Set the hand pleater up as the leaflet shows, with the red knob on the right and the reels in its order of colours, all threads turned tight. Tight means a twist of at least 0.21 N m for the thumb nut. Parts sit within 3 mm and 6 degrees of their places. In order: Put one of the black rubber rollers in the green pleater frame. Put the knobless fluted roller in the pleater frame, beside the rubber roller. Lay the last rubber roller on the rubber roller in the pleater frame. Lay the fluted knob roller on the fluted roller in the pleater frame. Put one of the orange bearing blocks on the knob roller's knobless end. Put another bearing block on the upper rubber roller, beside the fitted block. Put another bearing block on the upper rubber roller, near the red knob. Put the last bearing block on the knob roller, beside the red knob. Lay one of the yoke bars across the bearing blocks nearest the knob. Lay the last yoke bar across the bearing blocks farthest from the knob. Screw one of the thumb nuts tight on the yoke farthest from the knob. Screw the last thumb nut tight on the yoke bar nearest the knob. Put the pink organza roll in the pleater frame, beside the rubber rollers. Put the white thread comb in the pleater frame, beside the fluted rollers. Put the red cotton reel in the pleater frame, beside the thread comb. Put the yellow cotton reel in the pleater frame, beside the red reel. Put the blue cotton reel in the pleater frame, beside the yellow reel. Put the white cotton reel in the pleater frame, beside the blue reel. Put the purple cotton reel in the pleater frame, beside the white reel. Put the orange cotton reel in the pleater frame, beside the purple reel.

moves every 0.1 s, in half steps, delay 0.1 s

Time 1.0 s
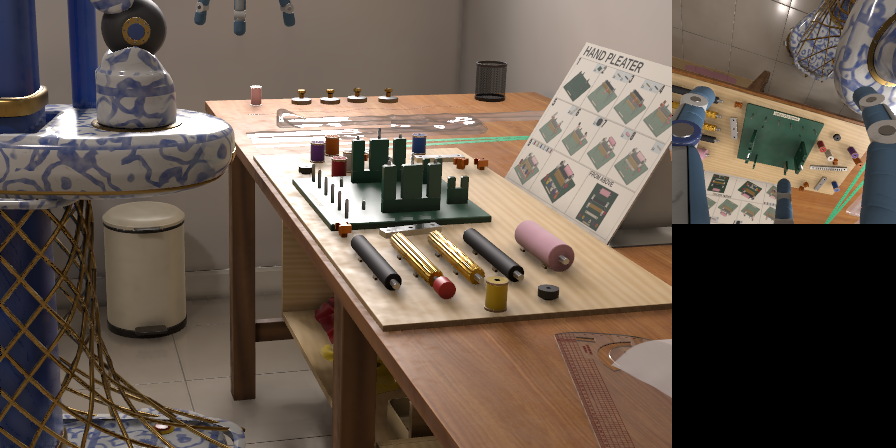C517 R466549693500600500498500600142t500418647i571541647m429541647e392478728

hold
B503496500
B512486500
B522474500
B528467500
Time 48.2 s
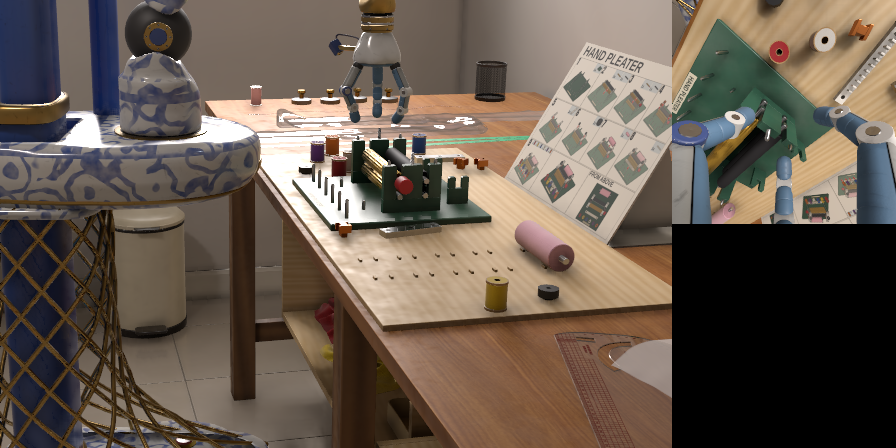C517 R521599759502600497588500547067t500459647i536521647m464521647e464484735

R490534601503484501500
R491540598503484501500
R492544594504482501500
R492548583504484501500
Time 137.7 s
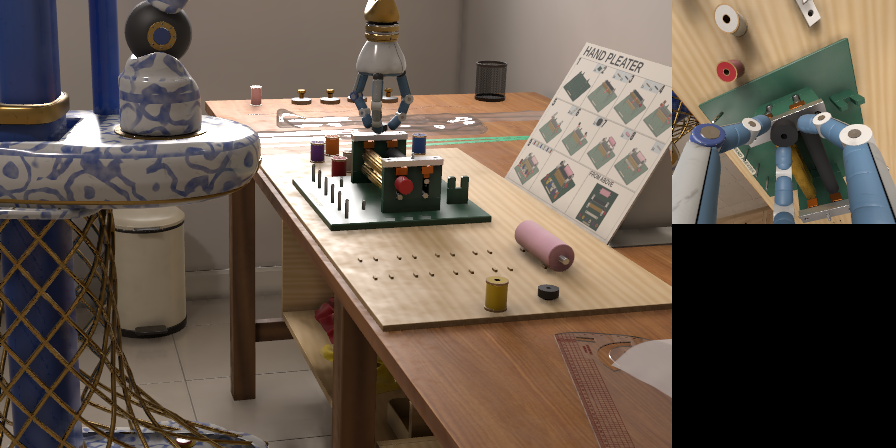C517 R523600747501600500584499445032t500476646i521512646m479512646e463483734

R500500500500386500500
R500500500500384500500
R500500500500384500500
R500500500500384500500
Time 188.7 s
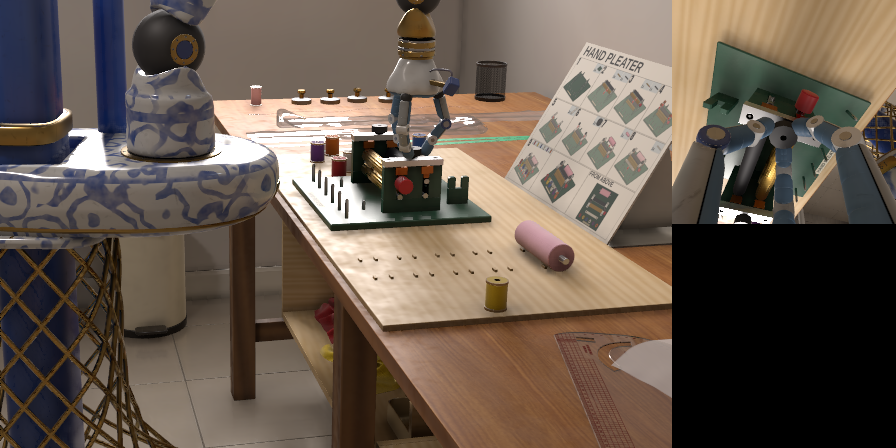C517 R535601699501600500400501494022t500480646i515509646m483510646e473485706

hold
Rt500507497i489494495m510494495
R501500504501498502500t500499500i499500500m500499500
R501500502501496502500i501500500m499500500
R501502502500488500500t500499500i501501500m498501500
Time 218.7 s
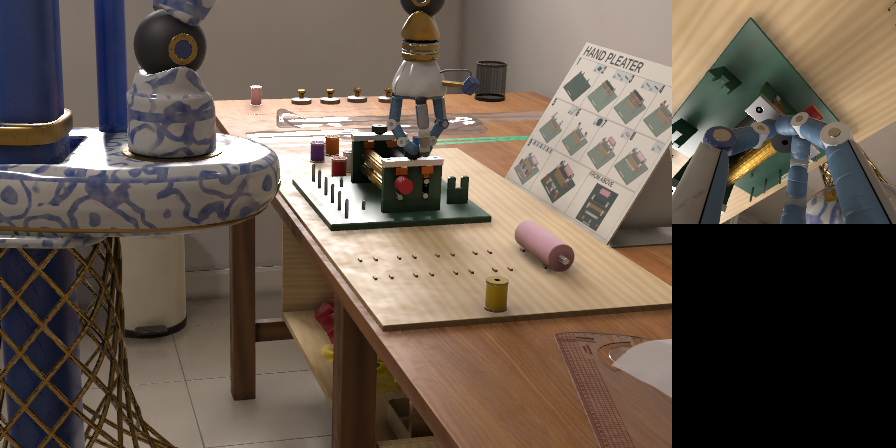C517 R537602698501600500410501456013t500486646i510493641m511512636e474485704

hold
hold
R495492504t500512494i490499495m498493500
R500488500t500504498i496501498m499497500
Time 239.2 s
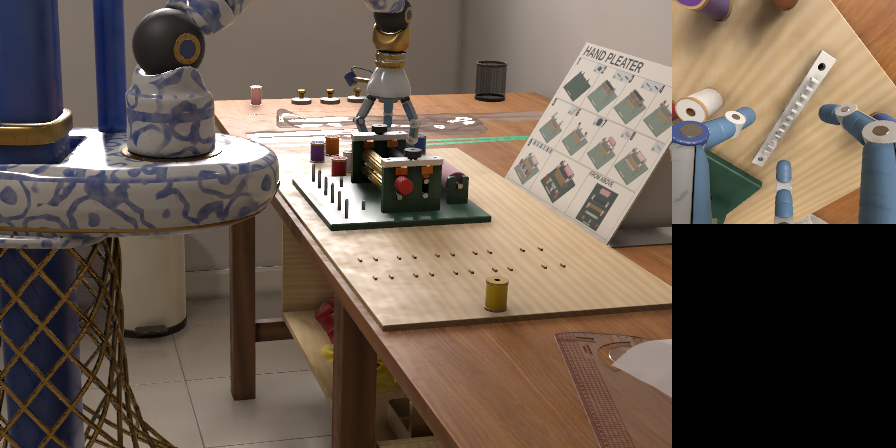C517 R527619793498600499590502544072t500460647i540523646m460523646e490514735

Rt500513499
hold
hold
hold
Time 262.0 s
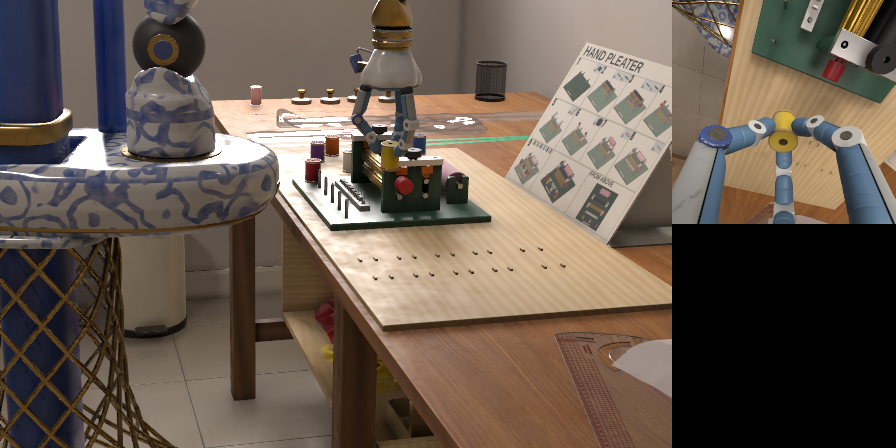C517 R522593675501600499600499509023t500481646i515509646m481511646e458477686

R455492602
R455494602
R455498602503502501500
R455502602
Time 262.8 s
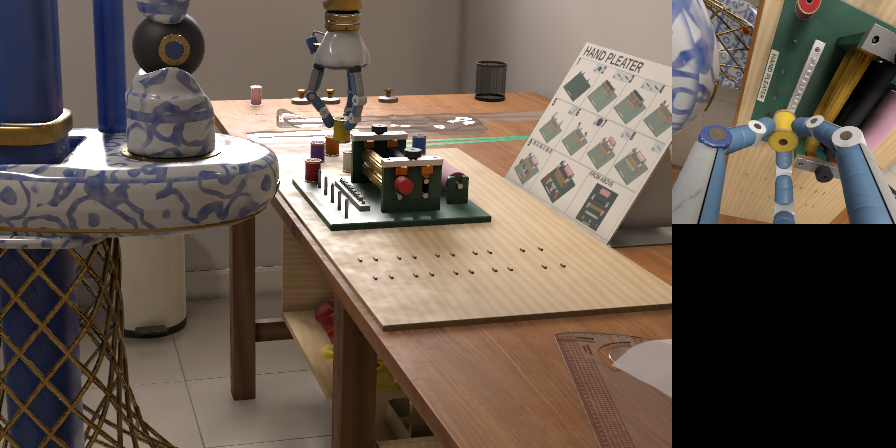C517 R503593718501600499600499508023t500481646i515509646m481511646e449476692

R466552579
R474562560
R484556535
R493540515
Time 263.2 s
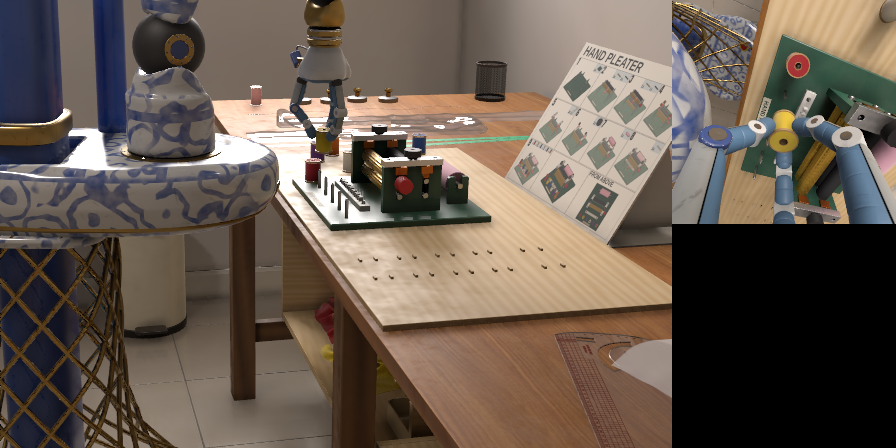C517 R497603731501600499600499508023t500481646i515509646m481511646e456478698

R499520504
R500508500502502499500t500508496i489496495m512493494
Rt500506498i492497497m510494496
Rm510494495
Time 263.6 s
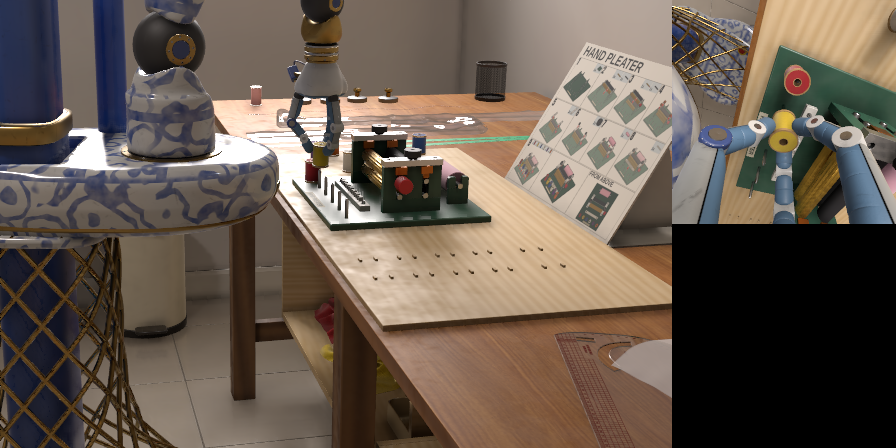C517 R496608733501600500600499507023t500481646i515509646m481511646e461479701

hold
R499502503497500499500
R498504505493500498500
R498504505492500496500
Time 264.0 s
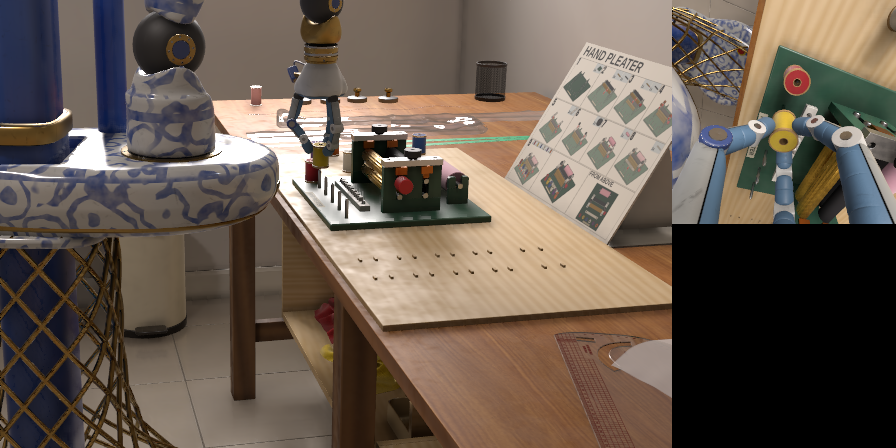C517 R496609733501600500600499507023t500481646i516509646m481511646e461479701

R499504504492500496500
R499510503
R501518502
R500528500
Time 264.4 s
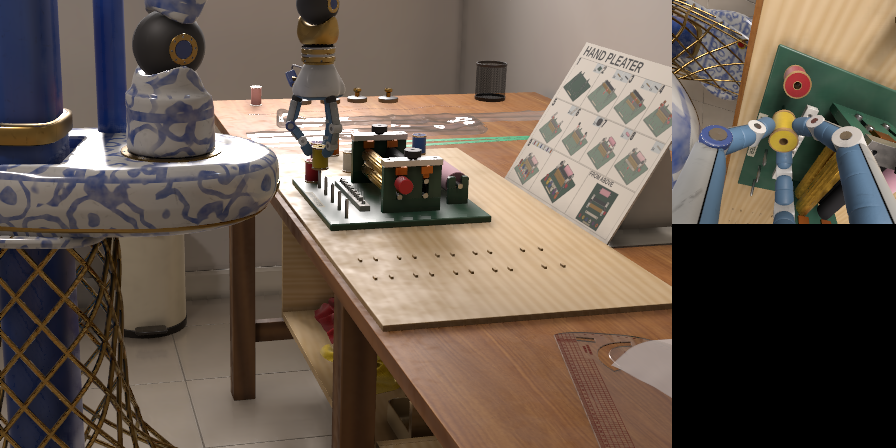C517 R496610734503600495600497507023t500481646i516509646m481511646e461480704

R499534498
R498534501
R498528501
R500516500
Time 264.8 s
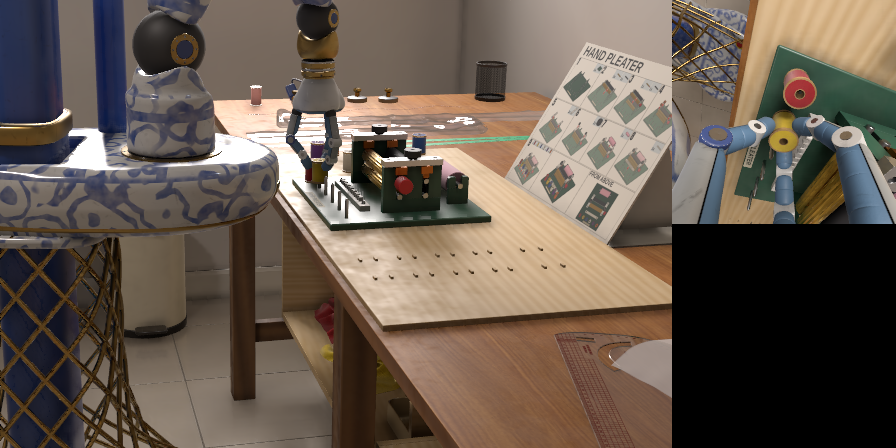C517 R496617734503600495600497507023t500481646i516509646m481511646e467484709

R499506498
hold
hold
Rt500505497i493498497m509495496
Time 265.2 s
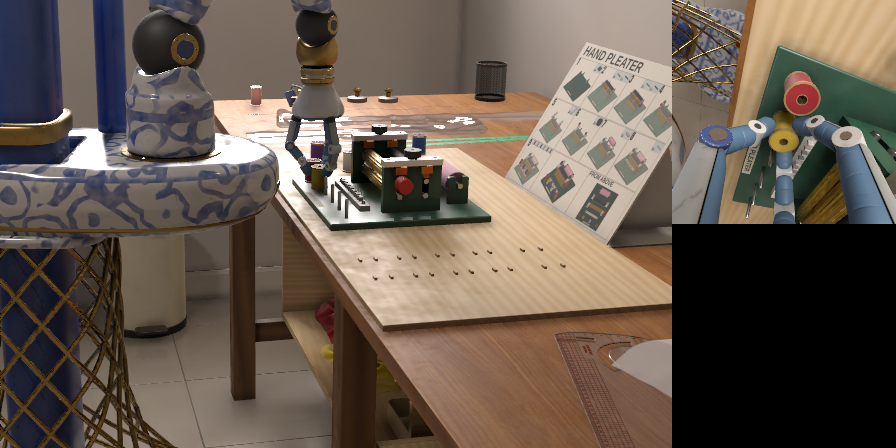C517 R496619734503600495600497507024t500481646i516509646m481512646e468484710

R500500500t500502499i498499499m503498499
Rt500499500i501500500m499500500
R500498500t500499500i501501500m499500500
R500484500t500498500i502501500m498501500
R500466500t500497500i502501500m498501500
R500440500t500493500i506504500m495503500
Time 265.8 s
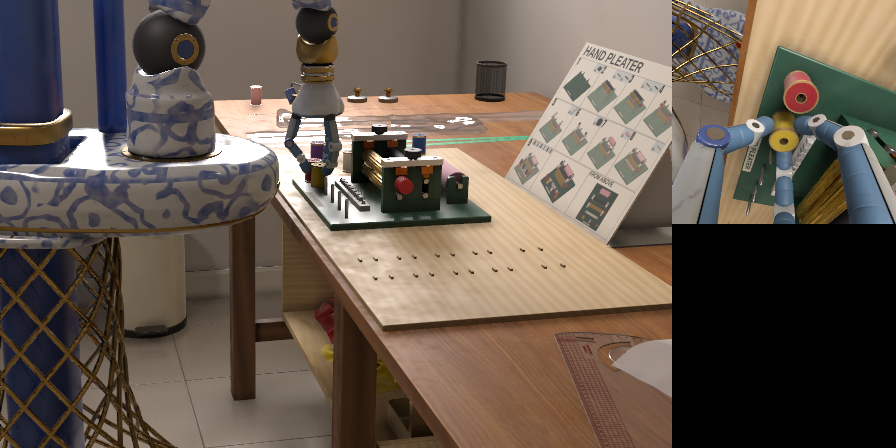C517 R496615734503600495600497507029t500479646i518510647m478513646e465482708

R502422499t500489500i511506500m491505500
R500412500t500490500i510506500
R500414500m495502500
R500432500t500497500m499500500
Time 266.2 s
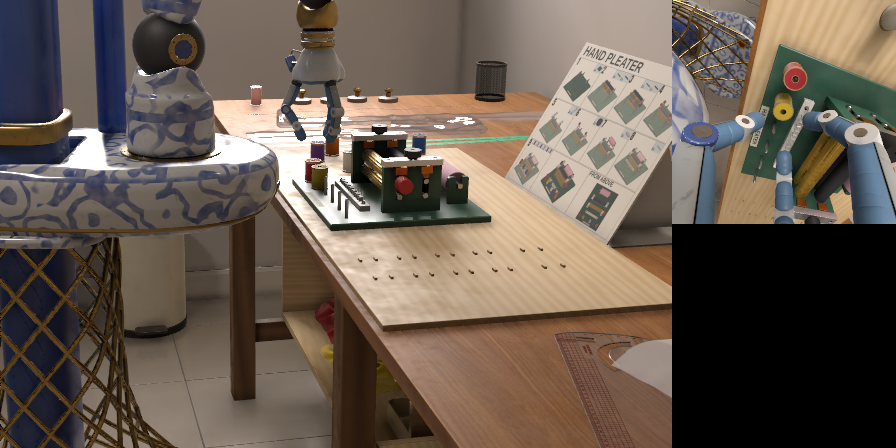C517 R496600734504600495600497507049t500468646i527516647m471517646e456478700

R502454499
R502478499
R501492502
hold
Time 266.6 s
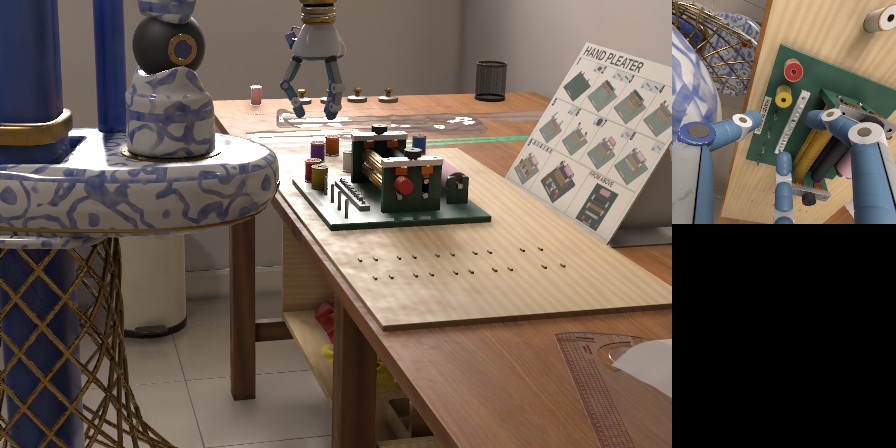C517 R496592734503600495600497507051t500466646i529517647m471517646e449476696

hold
hold
B499505500
B496515500
B494525500
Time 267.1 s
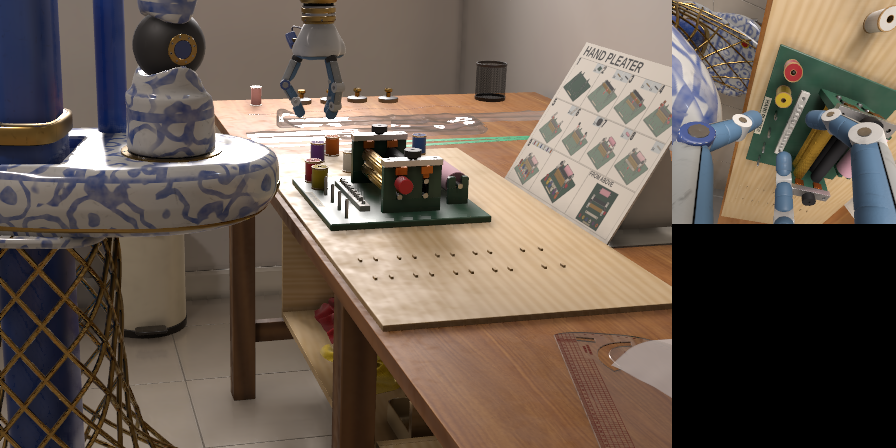C517 R496592735503600495600497507051t500466646i529517647m471517646e449476696

R499500503 B493530500
B493531500
B493527500
B495520500
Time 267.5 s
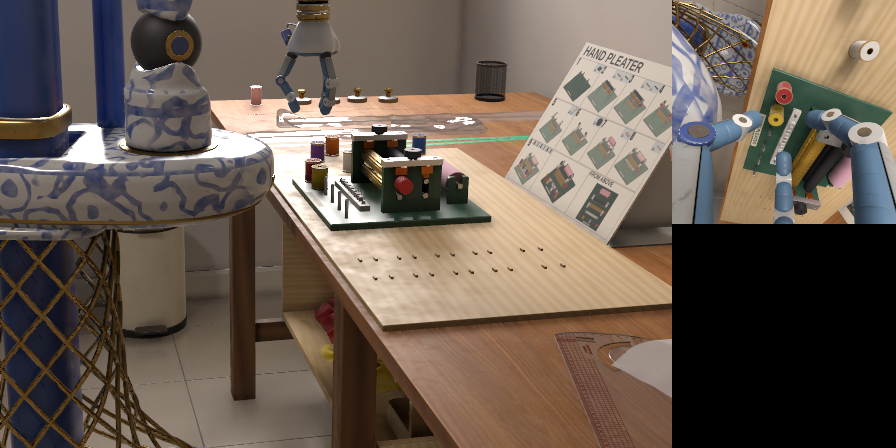C517 R492592748503600495600497507051t500466646i529517647m471517646e445476710

hold
hold
hold
hold
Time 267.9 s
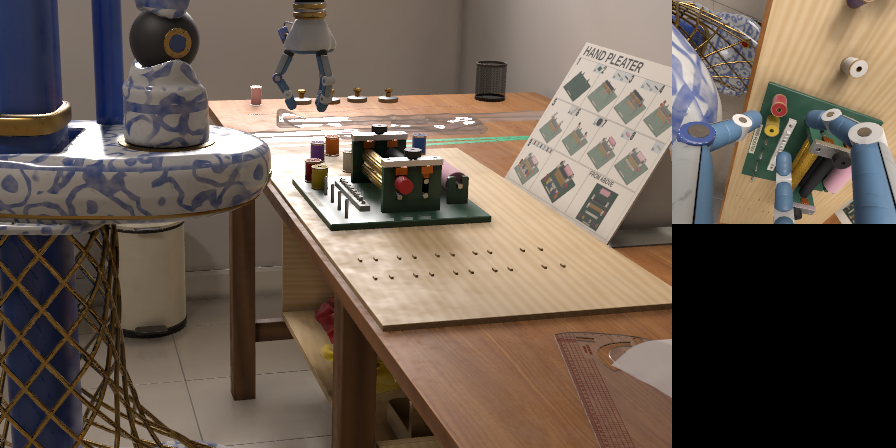C517 R492592751503600495600497507051t500466646i529517647m471517646e444476712

hold
hold
R506488506
R515480518
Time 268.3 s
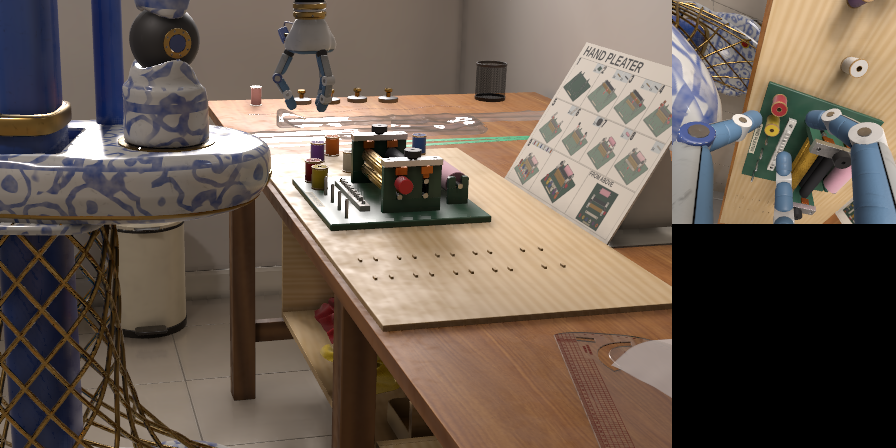C517 R492592751503600495600497507051t500466646i529517647m471517646e444476713

R533480540503498501500
R550488559
R561500574
R566508581
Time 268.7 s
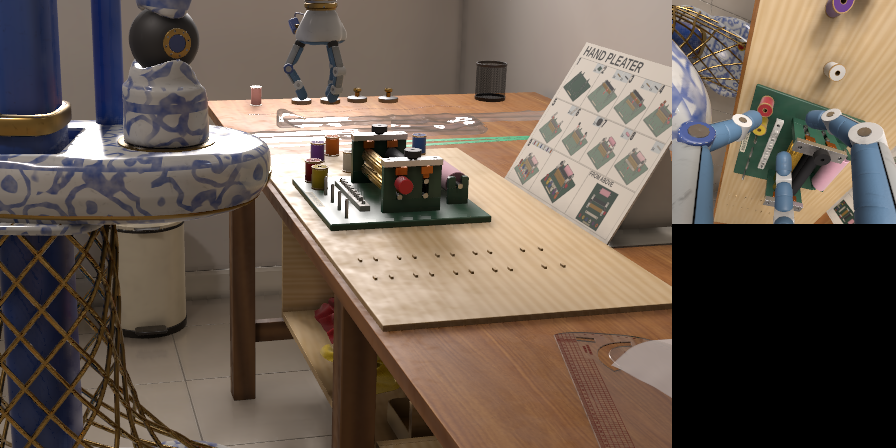C517 R498589758503600496600498508051t500466646i529517647m471517646e449477716

R568514582503498501500
R568518582504498501500
R568524582
R566526583504498499500
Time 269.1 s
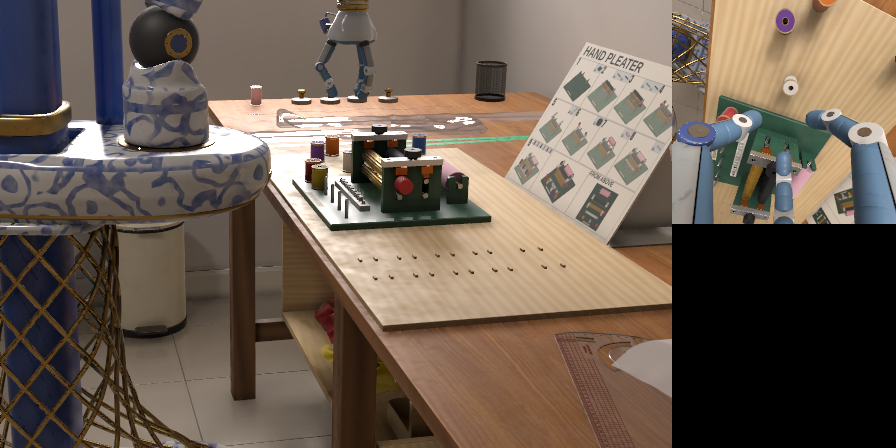C517 R512591775501600496600499509051t500466646i529517647m471517646e464484727

R566528583
R568530580
R567532579504500499500
R566536581
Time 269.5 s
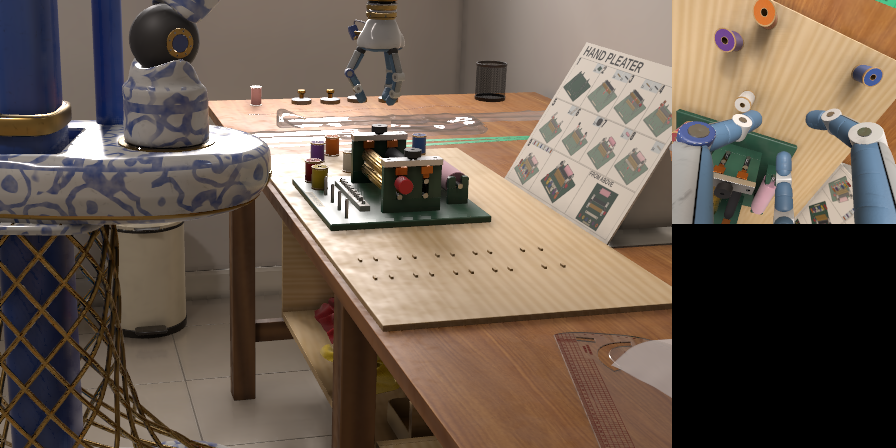C517 R527598794501600497600500509051t500466646i529517647m471517646e480501742

R565540579504498499500
R562544576504498499500
R557548569504498499500
R550548559504498499500
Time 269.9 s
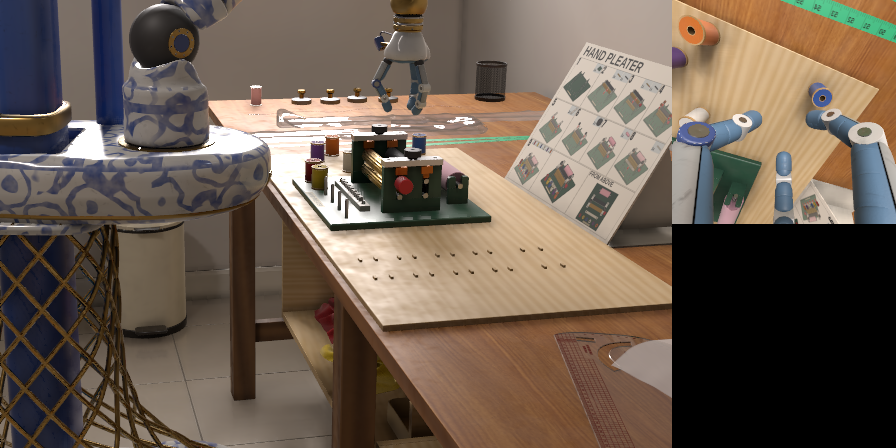C517 R540606810500600499600500510051t500466646i529517647m471517646e490522753

R533544540
R517534519
R507518508
hold
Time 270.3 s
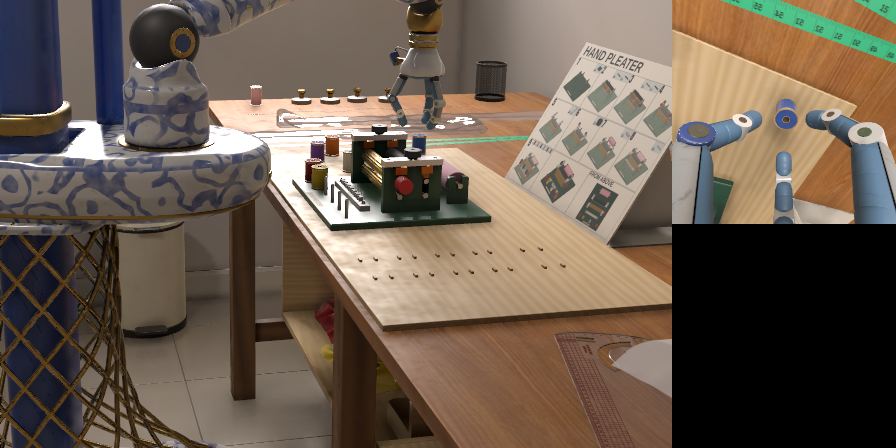C517 R546613817500600500599500511051t500466646i529517647m471517646e493534758

R500500500502500499500
hold
hold
hold
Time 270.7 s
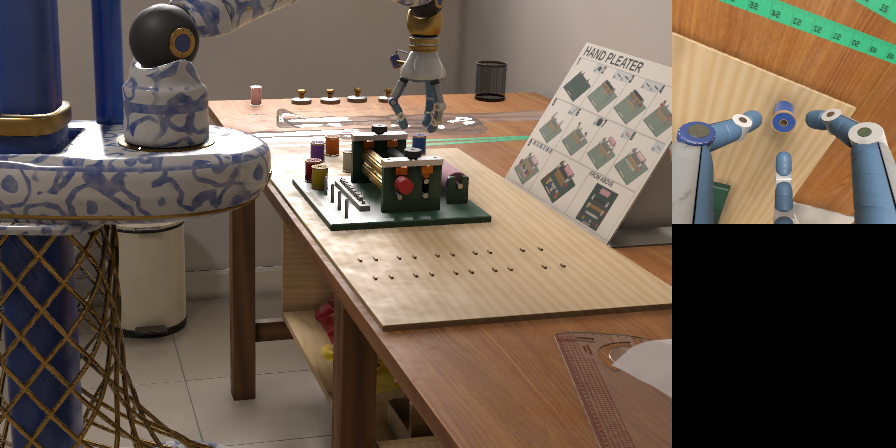C517 R546614817500600501599500511051t500466646i529517647m471517646e493534758

hold
R500512500t500505500i496497500m504498500
R500526500
R498534501i496497500m504498500
R498530501t500505500i495498500m504498500
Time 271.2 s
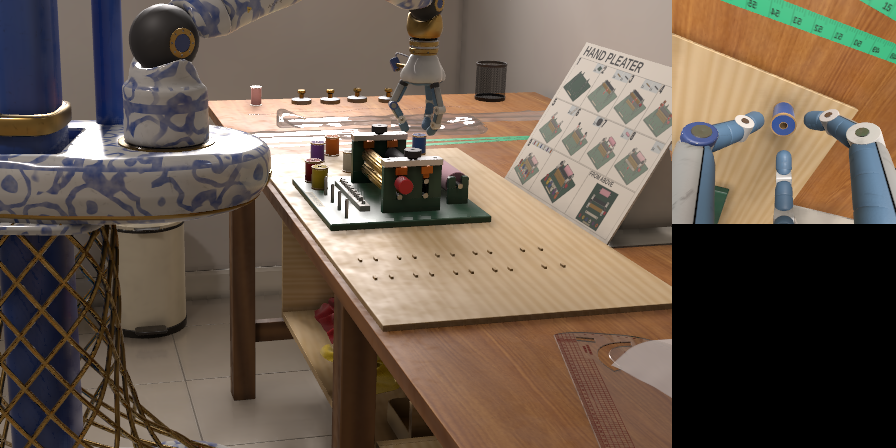C517 R546618817500600501599500511044t500470646i526515647m474515646e493536758

R498518501i495498500m504498500
R500506500t500504500i495498500m504498500
Rt500505500i495497500m504498500
Ri496497500m504498500
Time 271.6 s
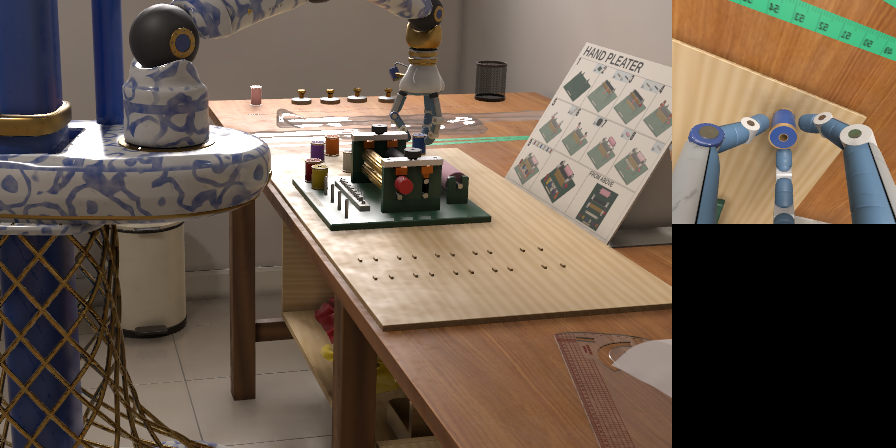C517 R546621818500600501599500511035t500475646i521513647m477513646e493537758

Rt500504500i495497500m504498500
Rt500505500i495497500m504498500
R500496500t500499500i500500499m504498500
R499482498t500502499i496498498m502498499
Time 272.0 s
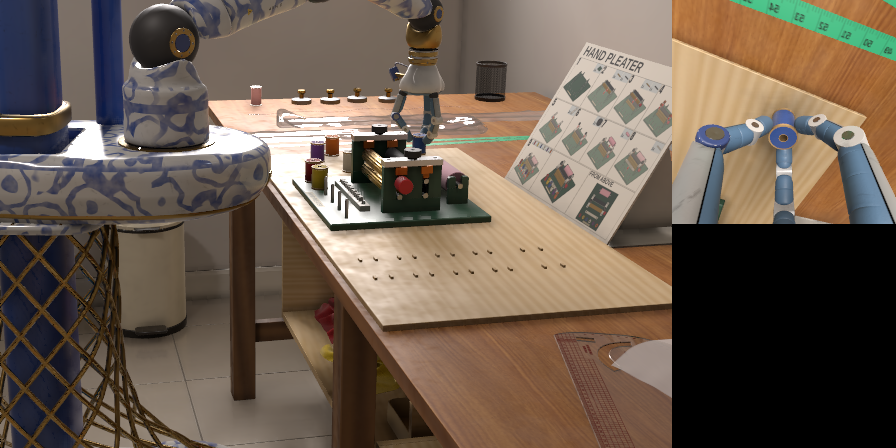C517 R546621818500600501599500511026t500479647i517510647m481511647e493537758

R497466491t500506497i491494495m507496496
R485446469t500509496i489493495m509495495
R472436444500502500500
R461432423t500509496m508495496
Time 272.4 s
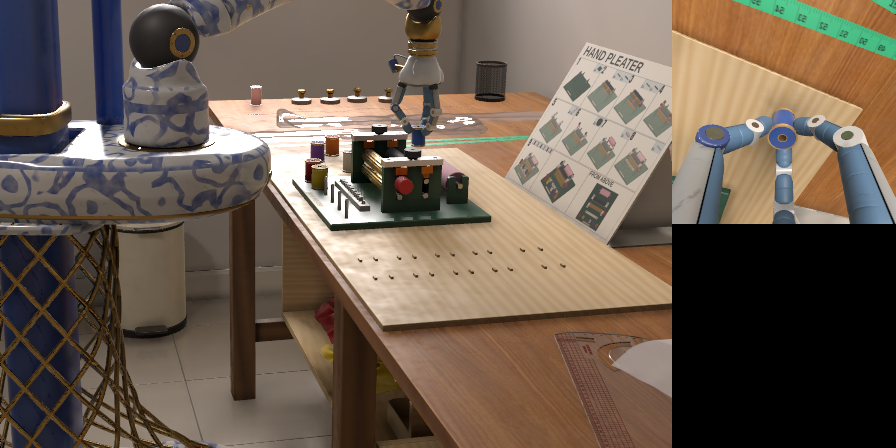C517 R545615815500600501599499511024t500479646i516510646m483510646e492530756

R456438409t500510496i489492494m509494495
R452446404t500511496i488491494m511493495
R453452400i487491493m511493494
R452456398
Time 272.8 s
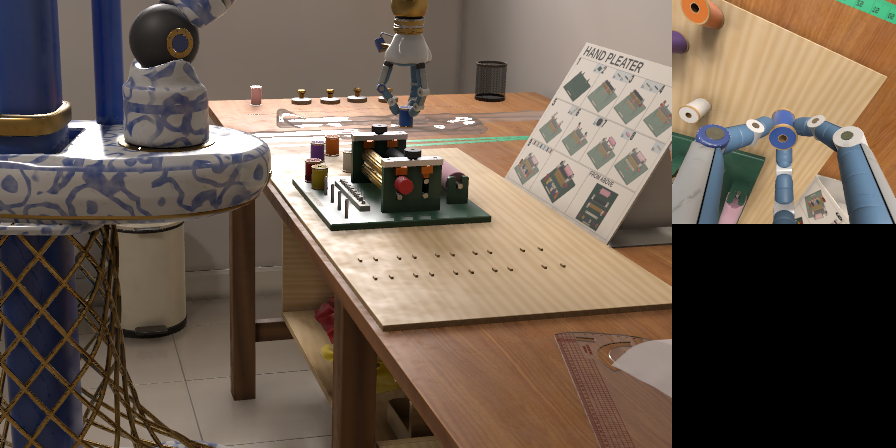C517 R536602798501600501599499510023t500479646i516510646m483510646e485505743

R451460399t500511495
R450464397497502503500
R449468395
R449474395
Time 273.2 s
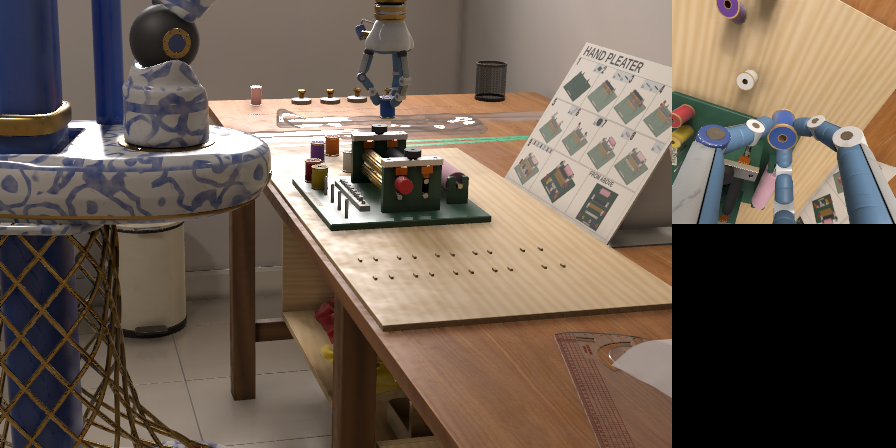C517 R526594777501600501600499510023t500480646i516510646m483510645e474490728

R449478395
R449484395498502501500
R450490392i488490493
R449498393
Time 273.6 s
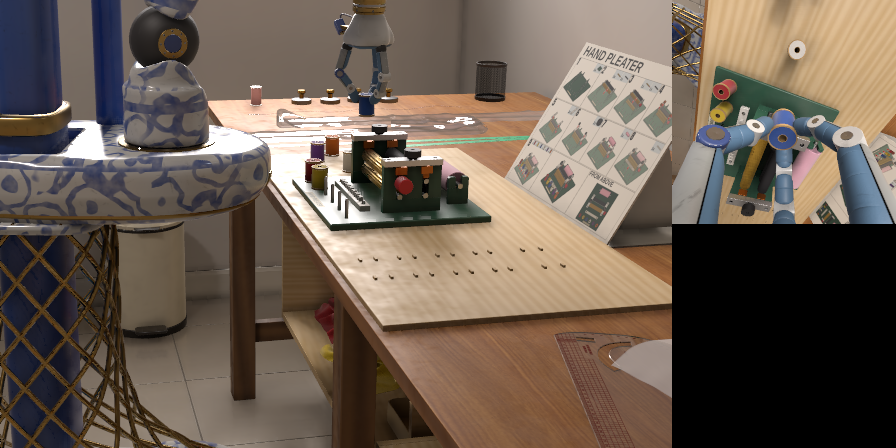C517 R514589752502600501600498508023t500480646i516510646m483510645e456479714

R449508395
R452526398
R455544405499502503500
R464564426
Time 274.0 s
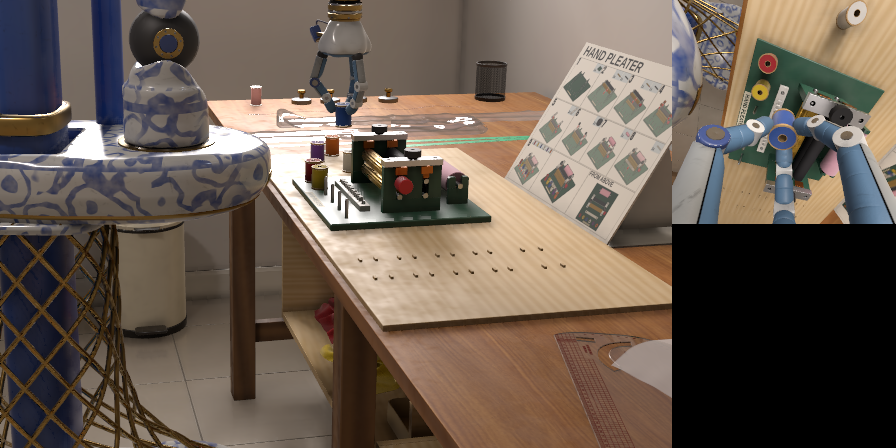C517 R505591733502600501600498508023t500479646i516509646m483510645e447476709

R476574447
R486564471
R494544487
R497522497
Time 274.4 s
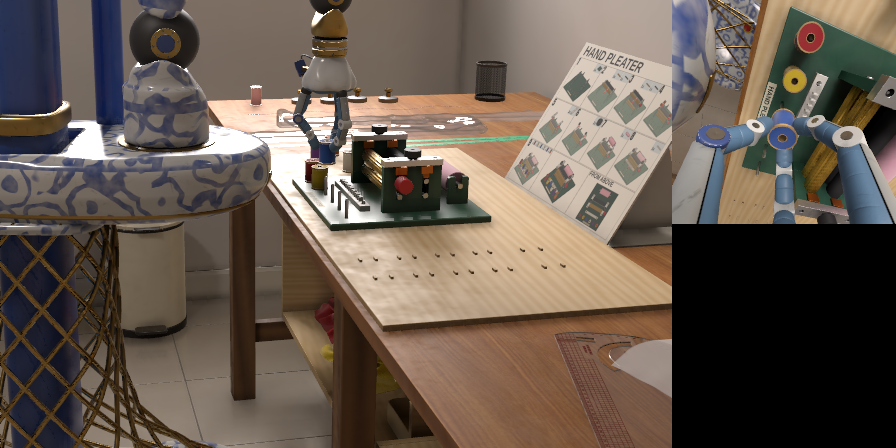C517 R500605722500600501600500507023t500479646i516509646m483510645e453477708

R499508498t500510496i491491495m508494496
Rt500508497i493492496m506495497
hold
hold
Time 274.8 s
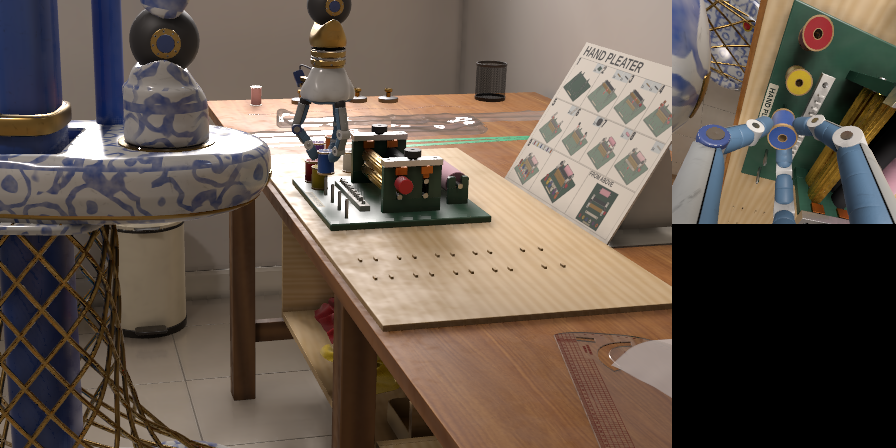C517 R499608721500600500600500507023t500479646i516509646m483510645e456478708

R501504502501500502500t500509496
R503508503499500504500
R503512503
R501518502501500502500
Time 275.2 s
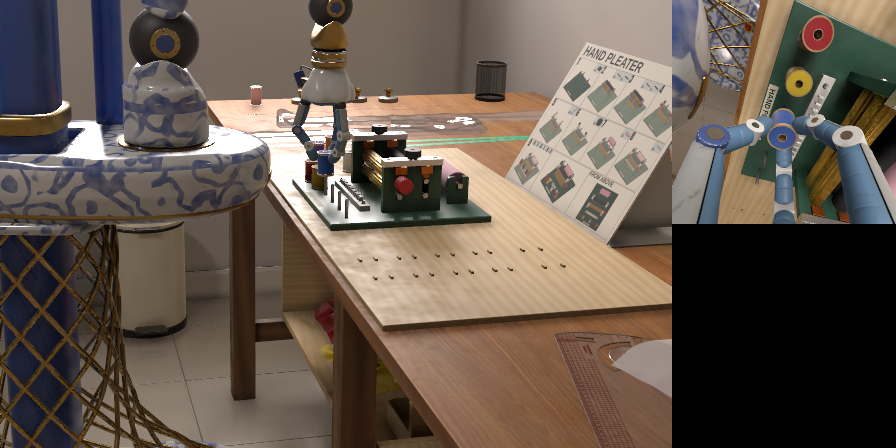C517 R500609721499600500600501507023t500479647i516509646m483510645e457478709

R498528501
R499534498
R500532500
R500526500
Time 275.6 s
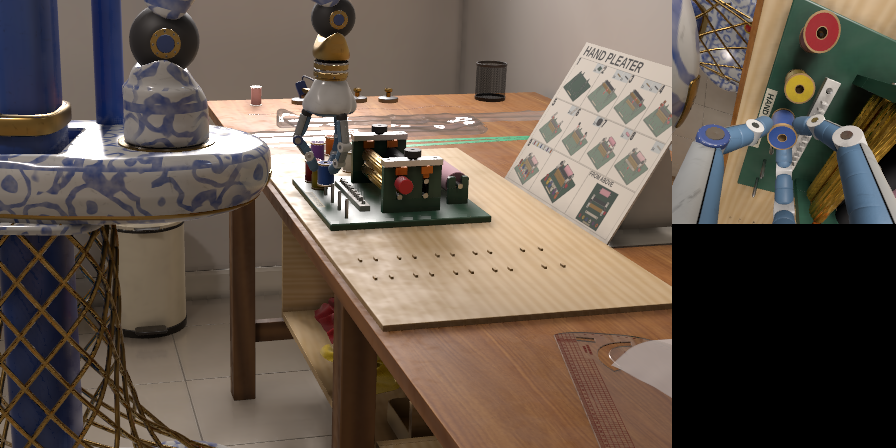C517 R500615721498600500600502507023t500479646i516509646m483510645e463481710

R500514500
Rm505495498
hold
R500500500
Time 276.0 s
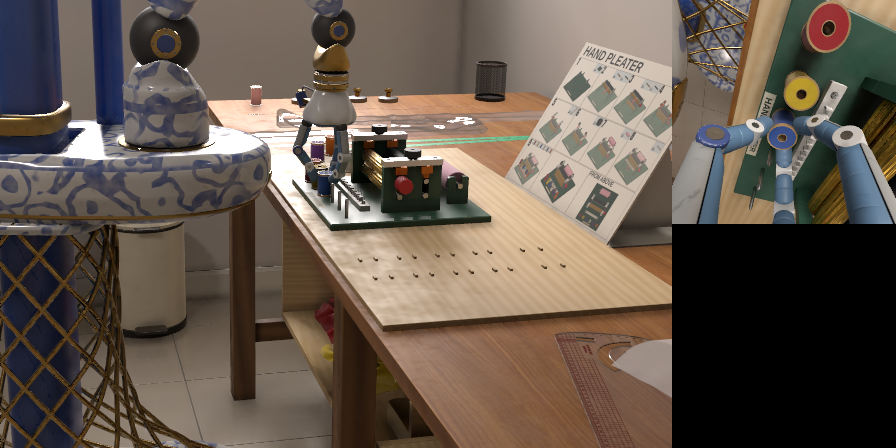C517 R500618721498600500600502507023t500479646i516509646m483510646e467482711

Rt500507497i494495497m504496498
Rt500502499i498498499m502499499
Rt500499500i501500500m499500500
Rt500499500i501500500m499501500
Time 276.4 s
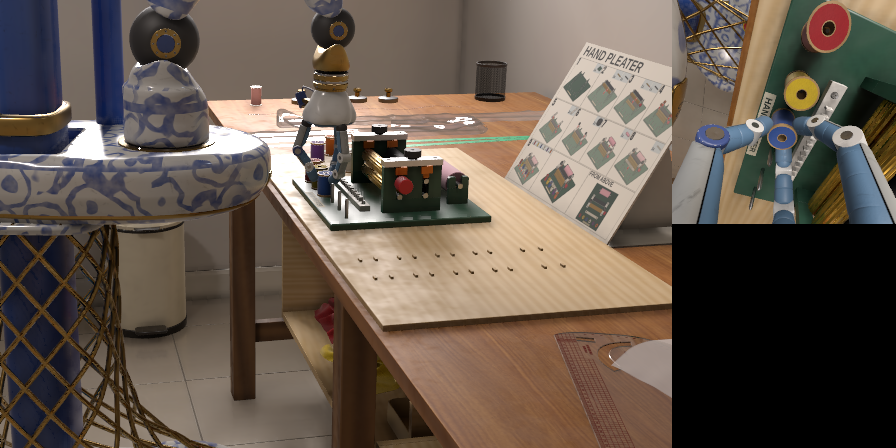C517 R500618722498600501600502507024t500478647i516509646m482510646e467482711

R500496500t500498500i502501500m498501500
R500484500t500498500i502501500m498501500
R501466502t500495500i506504500m495503500
R503442516t500490500i511506500m490506500
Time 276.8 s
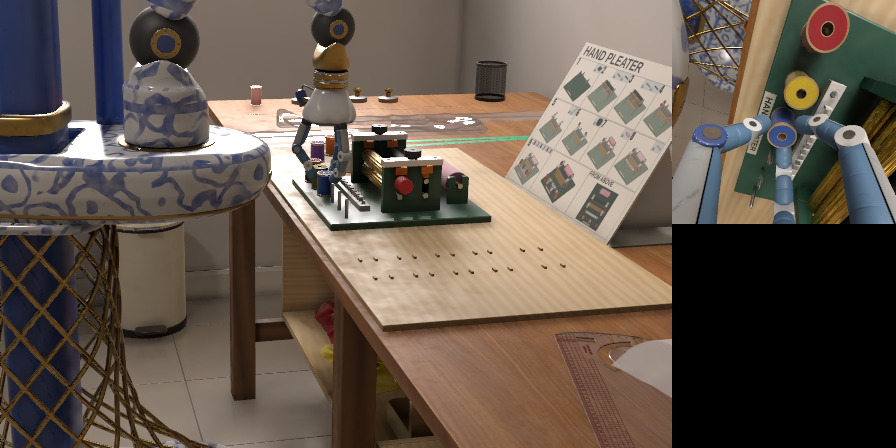C517 R500616722498600501600502507030t500475647i519511647m480511646e463481710

R505424534
R511428564499498498500
R517444587i503502500
R521464605500498500500
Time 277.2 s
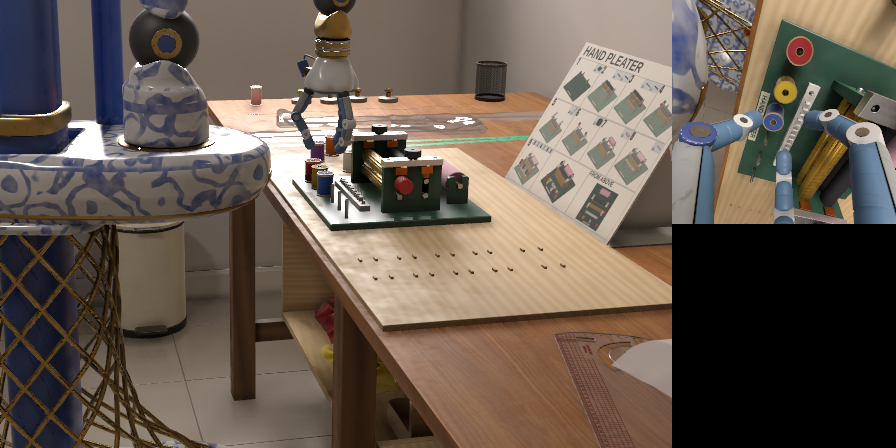C517 R501603728499600500600501508050t500466647i528516647m472516646e454477710

R520480609
R521494611502498499500
R521506611
R521520611502498499500
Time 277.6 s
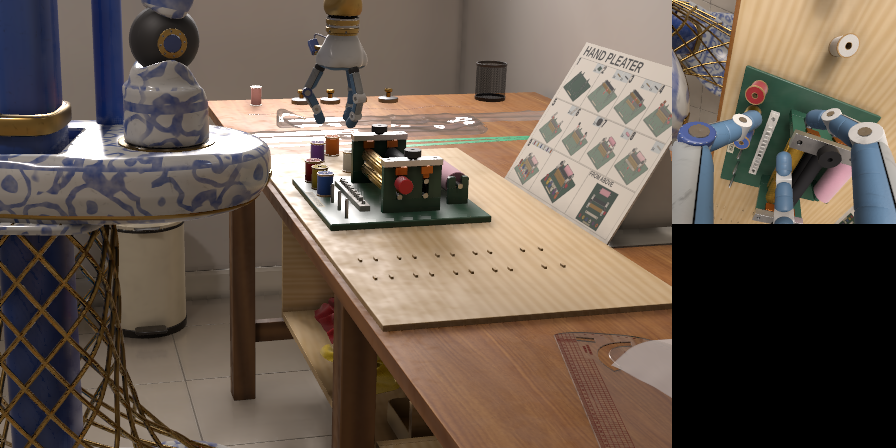C517 R506598753500600500600500509052t500466647i529517647m471517646e460481719

R521534605502498499500
R517550587501498497500
R513562568501498497500
R507558540
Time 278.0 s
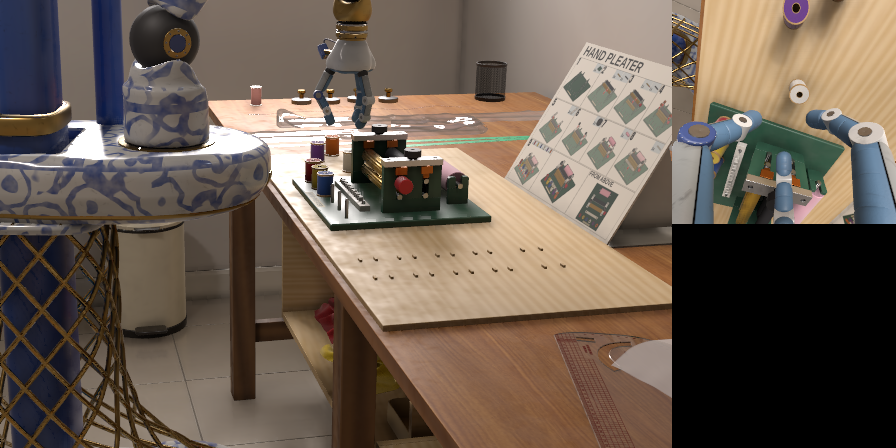C517 R509605772500600500599501510052t500466647i529517647m471517646e469487728

R504542518
R501522504
hold
hold
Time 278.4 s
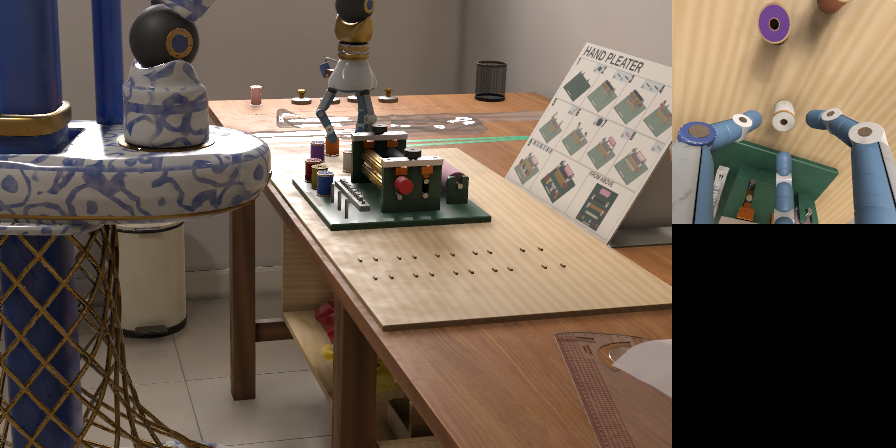C517 R510614777500600500599500511052t500466647i529517647m471517646e474492734

hold
R500514500t500503500i497499500m502499501
R500530500t500505500i495498500m504498501
R500536500t500505500m504498500
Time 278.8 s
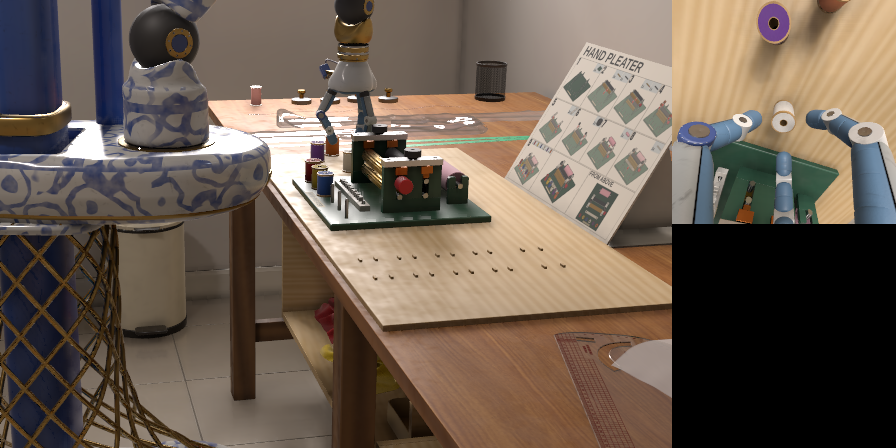C517 R510615777500600500599500511051t500467647i529517647m471517646e474492735

R500530500t500505500i496497500m505497500
R499518498t500505500i496497500m505497500
Rt500505500i496497500m505497500
R500500500t500505500i495497500m505497500
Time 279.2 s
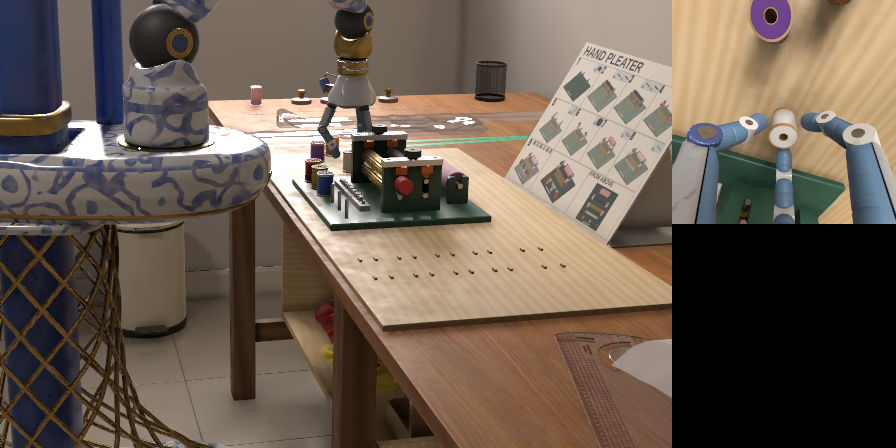C517 R510621777500600500599500511039t500473647i524514647m476514647e477495737

Rt500505500i495497500m505497500
Rt500505500i495497500m505497500
Rt500505500i495497500m505497500
Rt500501499i498499499m502499499
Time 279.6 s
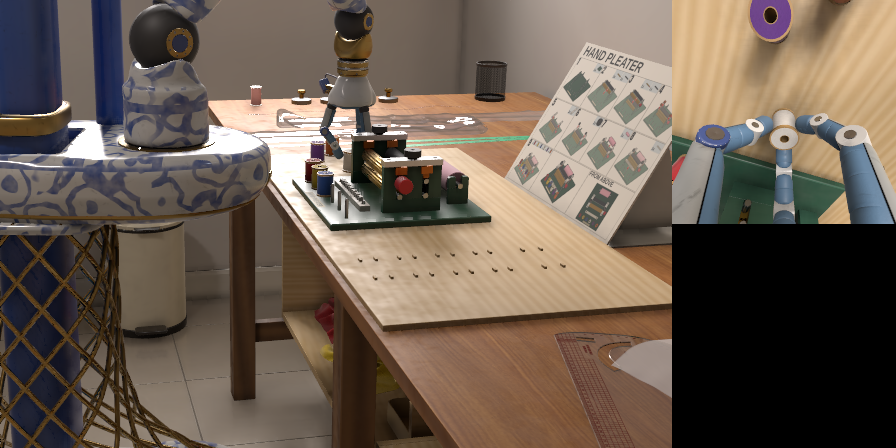C517 R510621777500600500599500511027t500479647i519511647m481511647e477495737

R500490500t500505497i493496496m507496496
R499474498t500509495i488493493m512493493
R499448492t500511495i486492493m515492492
R499422484m514492493
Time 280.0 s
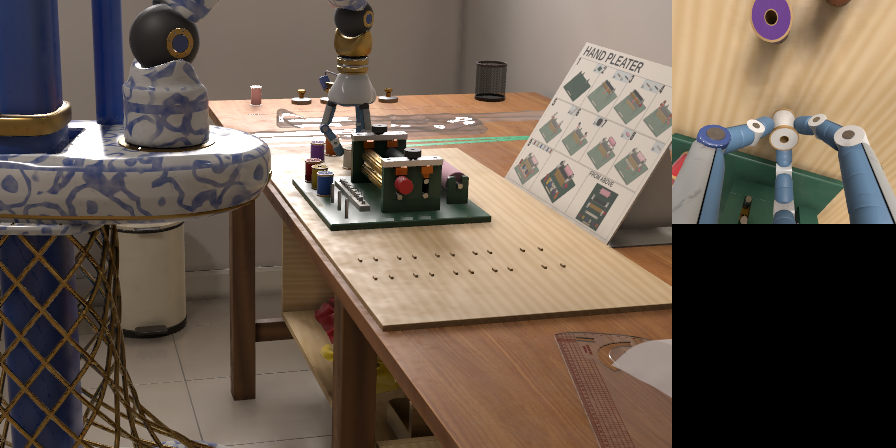C517 R510619777500600500599500511024t500480646i517509646m483510646e476494736

R497408465
R493410441i487494494
R491422418500502500500
R488442403
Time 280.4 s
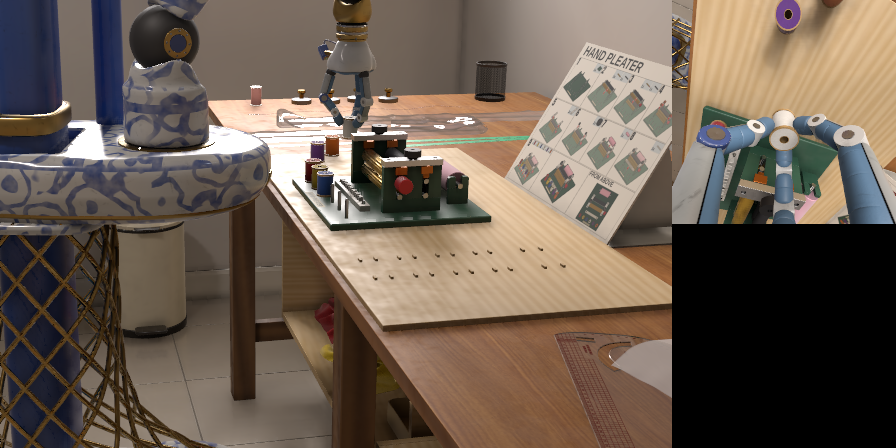C517 R509599768501600501599499511023t500480646i517509646m483510646e463482722

R486462391498502501500
R486480386
R487496382499502503500
R487508382
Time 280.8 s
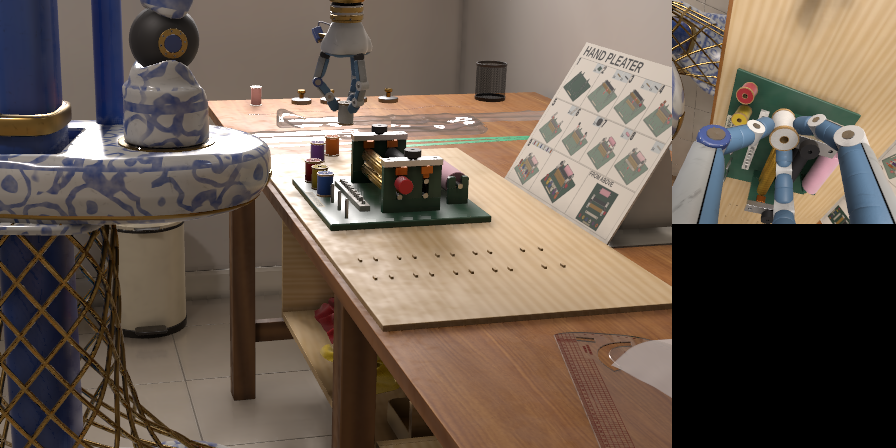C517 R507593749502600501600498510023t500480646i517509646m483510646e454478714

R488520384498502501500
R486530386
R487542394496502501500
R489552406
